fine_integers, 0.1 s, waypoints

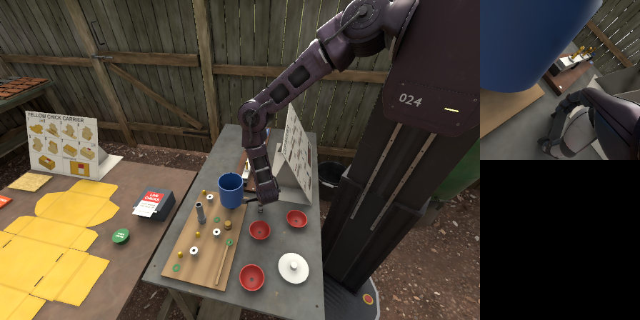R 163 -342 29, 0 0 -100, -73 -68 0, 47, tips 12 9 105, 20 68 105, 6 68 105, -8 34 49, -18 34 44. Base. Camera 622 4 758, -54 -54 -65, -69 73 -3
16324,-34211,2868,-28787,12541,47,4653,1210,925,10465,1984,6826,10530,565,6849,10522,-785,3400,4934,-1801,3406,4413,0,0,0

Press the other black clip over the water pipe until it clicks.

16324,-34211,5868,-28264,13657,54,3171,1350,3246,10059,1873,5541,10352,531,5652,10282,-885,3500,4734,-1786,3427,4366,0,-7,0
